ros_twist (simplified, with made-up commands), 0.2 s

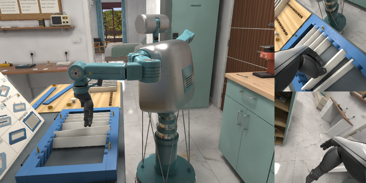R 262 -395 795, -8 0 -100, 100 0 -8, 96, tips 15 -12 123, 21 106 124, 4 106 125. L 77 644 950, -33 45 -83, -48 67 56, 12, tips 15 -33 124, 21 -60 125, 4 -60 125. Base. Camera -498 1140 1340, 52 -79 -33, -84 -54 -2

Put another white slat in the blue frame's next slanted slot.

right_twist: {linear: {x: 0.000, y: 0.000, z: 0.000}, angular: {x: 0.00, y: 0.00, z: 0.00}}
right_gripper: {position: 0.096}
right_thumb: {thumb_x: 0.000, thumb_y: 0.000, thumb_z: 0.000}
right_index: {index_x: 0.000, index_y: 0.000, index_z: 0.000}
right_middle: {middle_x: 0.000, middle_y: 0.000, middle_z: 0.000}
left_twist: {linear: {x: -0.069, y: -0.039, z: 0.028}, angular: {x: -0.29, y: -0.24, z: 0.02}}
left_gripper: {position: 0.012}
left_thumb: {thumb_x: 0.000, thumb_y: 0.000, thumb_z: 0.000}
left_index: {index_x: 0.000, index_y: 0.000, index_z: 0.000}
left_middle: {middle_x: 0.000, middle_y: -0.005, middle_z: 0.000}
cmd_vel: {linear: {x: 0.000, y: 0.000}, angular: {z: 0.00}}
